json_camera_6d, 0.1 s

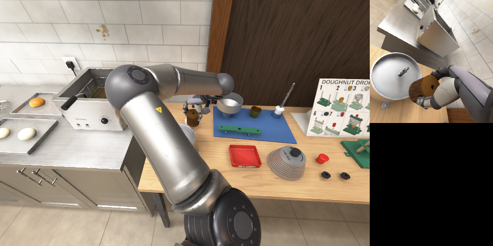R 34 -30 640, 0 71 70, -78 -44 45, 46, tips 13 9 105, 20 68 105, 5 68 105, -8 35 47. Base. Head -61 45. Camera 647, 0 -71 -71
{"arm": {"position": [0.034, -0.030, 0.640], "rotation": [-0.628, 0.548, -0.552, -0.778, -0.442, 0.446], "gripper": 0.046, "thumb": [0.013, 0.009, 0.105], "index": [0.020, 0.068, 0.105], "middle": [0.005, 0.068, 0.105], "ring": [-0.008, 0.035, 0.047]}, "base": [0.000, 0.000, 0.000], "head": [-1.059, 0.784]}

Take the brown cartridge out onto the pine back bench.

{"arm": {"position": [0.095, -0.024, 0.671], "rotation": [-0.622, 0.553, -0.555, -0.783, -0.438, 0.442], "gripper": 0.032, "thumb": [0.014, 0.026, 0.102], "index": [0.019, 0.060, 0.105], "middle": [0.006, 0.060, 0.104], "ring": [-0.008, 0.036, 0.046]}, "base": [0.000, 0.000, 0.000], "head": [-1.058, 0.784]}
